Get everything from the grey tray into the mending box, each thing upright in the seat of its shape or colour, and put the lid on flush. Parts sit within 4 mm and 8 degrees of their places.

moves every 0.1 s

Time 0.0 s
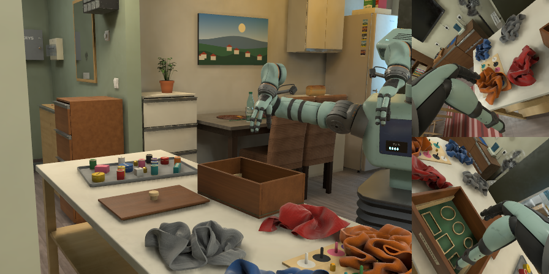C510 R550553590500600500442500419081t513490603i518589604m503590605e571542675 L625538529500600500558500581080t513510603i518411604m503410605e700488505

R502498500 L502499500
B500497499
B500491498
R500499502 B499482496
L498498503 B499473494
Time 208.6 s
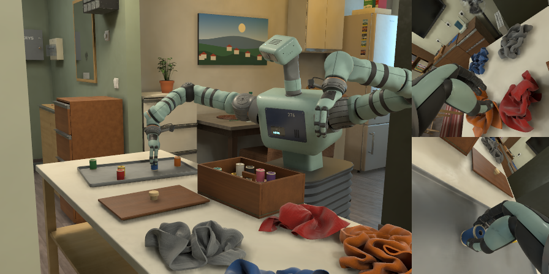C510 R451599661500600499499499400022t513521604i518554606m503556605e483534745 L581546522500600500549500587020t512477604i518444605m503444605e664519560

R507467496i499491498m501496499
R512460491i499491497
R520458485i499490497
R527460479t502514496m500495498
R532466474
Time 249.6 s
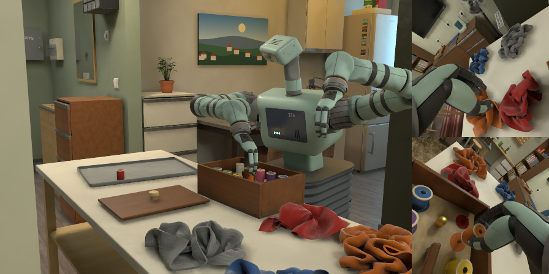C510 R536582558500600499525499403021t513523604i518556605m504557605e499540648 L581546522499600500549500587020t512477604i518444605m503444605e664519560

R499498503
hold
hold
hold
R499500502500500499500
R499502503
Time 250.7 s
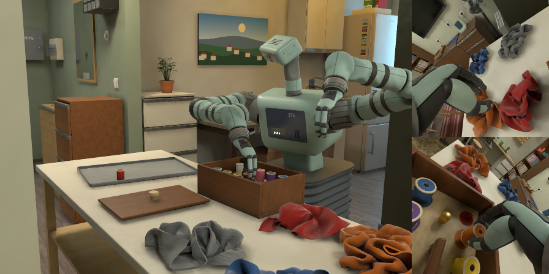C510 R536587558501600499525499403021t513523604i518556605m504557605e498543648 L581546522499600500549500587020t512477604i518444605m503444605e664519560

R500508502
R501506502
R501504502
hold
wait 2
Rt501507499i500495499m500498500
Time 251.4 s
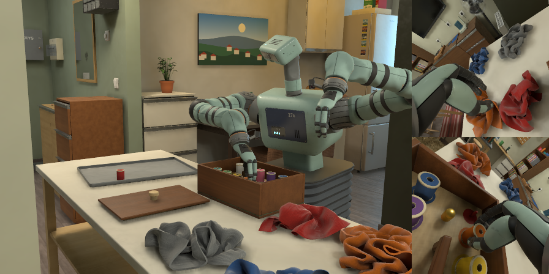C510 R536590558501600499525499403021t513523604i518556605m504557605e498545648 L581546522499600500549500587020t512477604i518444605m503444605e664519560

Rt500499500i500499500m500499500
Ri500501500m500501500
Rt500499500i500502500m500502500
Rt500499500i500502500m500503500
Rt500498500i500503500m500503500
Rt500494500i500506500m500506500
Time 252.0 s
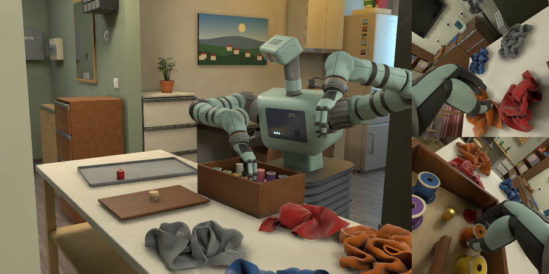C510 R536590558501600499525499403027t513520605i518559606m503560605e498545648 L581546522499600500549500587020t512477604i518444605m503444605e664519560

Rm500504500
hold
hold
Ri499501500
hold
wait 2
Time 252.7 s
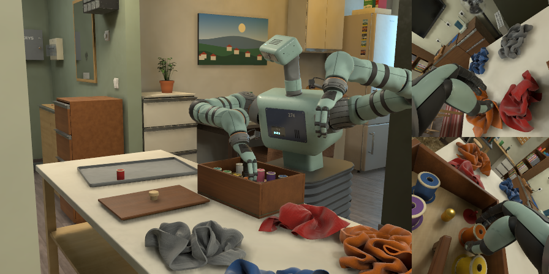C510 R536590558501600499525499403037t513514605i517564606m503564605e498545648 L581546522499600500549500587020t512477604i518444605m503444605e664519560

R500490502
R498480502
R490470507500501500500
R480464514500502500500t500498500i500502500m500502500
R469470521500503500500
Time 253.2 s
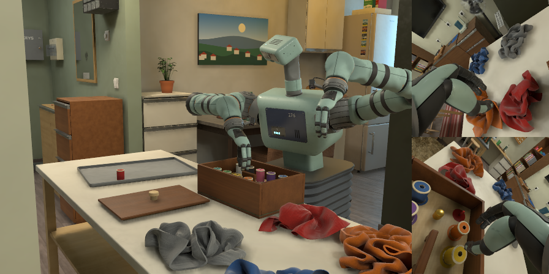C510 R530577562501600499523498403039t513514605i517565606m503565605e495539652 L581546522499600500549500587020t512477604i518444605m503444605e664519560

R459479526500503500500m500502500
R454488528500504500500
R453492529500504500500e477497531
R453495529501504500500e479498533
R453497529501504500500
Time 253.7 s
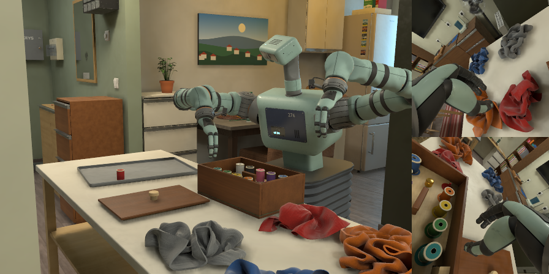C510 R505572577501600498515498401041t513513605i517566606m503566605e481536670 L581546522499600500549500587020t512477604i518444605m503444605e664519560

R452499529501504500500
R452498529501504500500
R453499530501504500500
R454499530501504500500
R454498529500504500500
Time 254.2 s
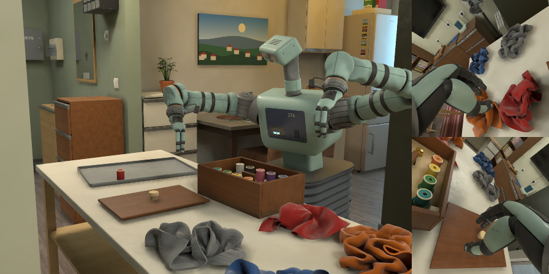C510 R479572593501600499508499400041t513513605i517566606m503566605e474538688 L581546522499600500549500587020t512477604i518444605m503444605e664520560

R453499528500505501500
R453500528501505501500
R454500529501504500500
R454501529500504500500
R454504529500504500500e498502512
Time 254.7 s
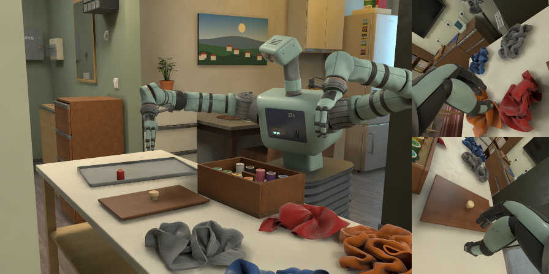C510 R453573609501600499499499400041t513513605i517566606m503566605e472540701 L581546522499600500549500587020t512477604i518444605m503444605e664520560

R454506528501504501500
R455509527501504501500
R456514527500504501500
R459521526500504501500
R466528521500504500500
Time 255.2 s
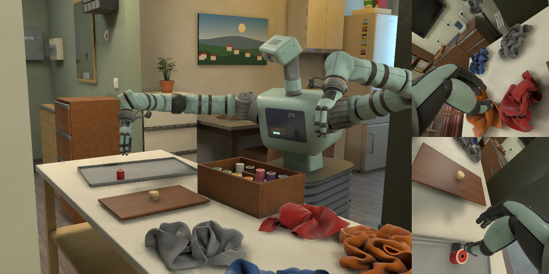C510 R428582623501600500492500400041t513513605i517566606m503566605e471544705 L581546522499600500549500587020t512477604i518444605m503444605e664520560

R475533516
R486529510500502501500
R495521504
R499510502
R501502501
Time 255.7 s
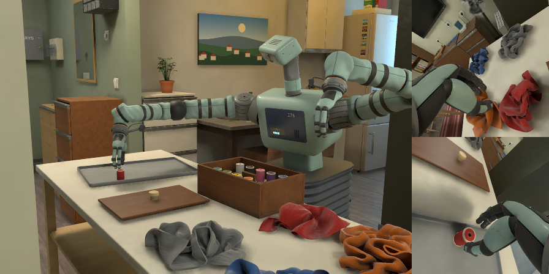C510 R422594627500600500490500401041t513513605i517566606m503566605e472551705 L581546522500600500549500587020t512477604i518444605m503444605e664520560

hold
hold
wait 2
R502498500
R503498500
R502498500
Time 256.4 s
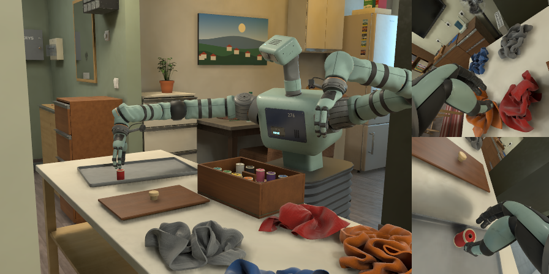C510 R423594627500600500490500401041t513513605i517566606m503566605e472551705 L581546522500600500549500587020t512477604i518444605m503444605e664519560

hold
R501498501
hold
R501501501
R501505502501499500500
R502509502
R501512501
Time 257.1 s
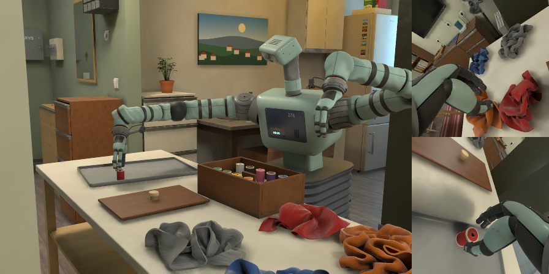C510 R423597627500600501491501400041t513513605i517566606m503566605e472552705 L581546522500600500549500587020t512477604i518444605m503444605e664519560

R501511501t500506500i500495500m500495500
R501508501
R501504501i500494500m500495500
R501501501t500505500i500494500m500495500
Rt500505500i500494500m500495500
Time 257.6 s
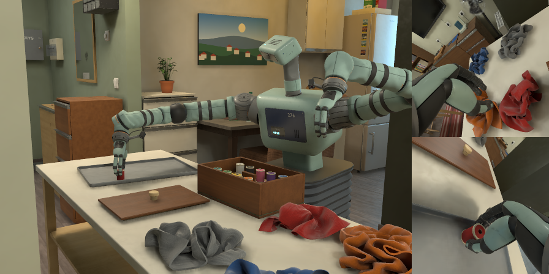C510 R423601627500600501491501400029t513519605i517560606m503560605e472554704 L581546522500600500549500587020t512477604i518444605m503444605e664519560

Rt500505500i500494500m500495500
Rt500500499i500498500m500495500
Rt500502499i500497499m500499499
Rt501508498i500494498m500499499
R502493501t501514497i500492498m500498499
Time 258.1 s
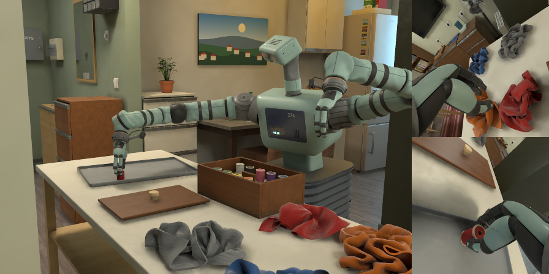C510 R423601627500600501491501400024t513520604i518556605m503557605e472555704 L581546522500600500549500587020t512477604i518444605m503444605e664520560

R502484500t501516496i500491498m500496499e500491498
R504473499e500485499
R508463497i499490497
R516458492t501513497
R523458487500499500500m501495498
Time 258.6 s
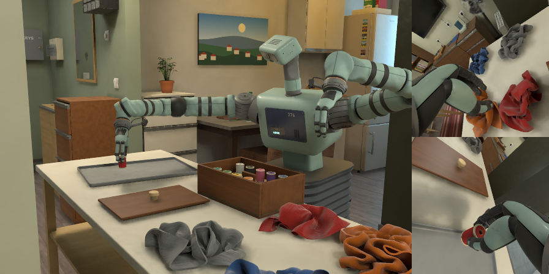C510 R427586625500600501491501400021t513522604i518555606m503557605e471546706 L581546522500600500549500587020t512477604i518444605m503444605e664519561

R529461482
R534465479500499500500
R539471477500498500500
R542477475
R542482475499498499500e502489485
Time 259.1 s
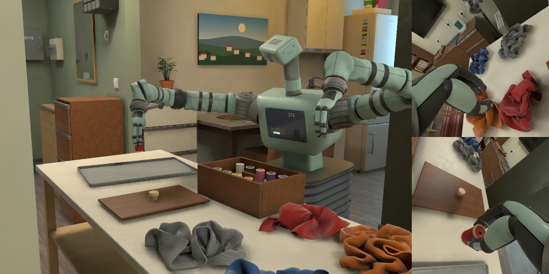C510 R446569612499600501493501400021t513522604i518555605m504556605e472538702 L581546522500600500549500587020t512477604i518444605m503444605e664519560

R543485474
R544488473500498500500
R544491473500497500500
R545493473
R545495474500498499500
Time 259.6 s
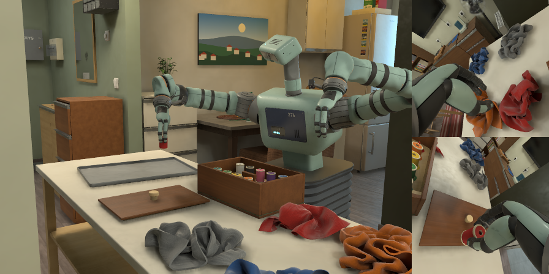C510 R470564596500600501497501400021t513522604i518555605m504556605e474533692 L581546522500600500549500587020t512477604i518444605m503444605e664519560

R545496474
R545497473499498500500
R544498473499498500500
R544499473499498500500e514495468
R544500474499498500500
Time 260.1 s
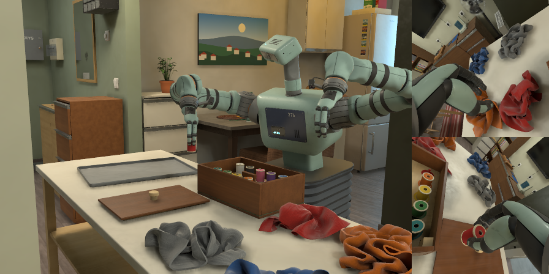C510 R494564580500600501500501400021t513522604i518555605m504556605e480530675 L581546522500600500549500587020t512477604i518444605m503444605e664519560

R545500474500498500500
R544501474500498500500
R544503474499498500500
R544504474
R544506474499498499500
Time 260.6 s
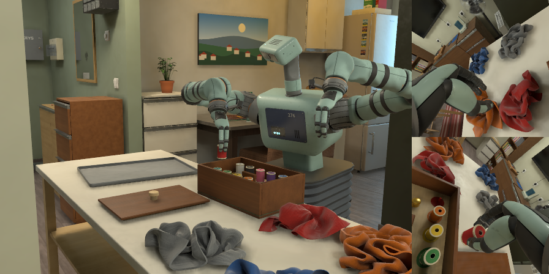C510 R519566564500600501504501400021t513522604i518555605m504556605e492529657 L581546522500600500549500587020t512477604i518444605m503444605e664520560

R543508474
R542512475499498500500
R539517477
R534522480499499500500
R524524486499499500500
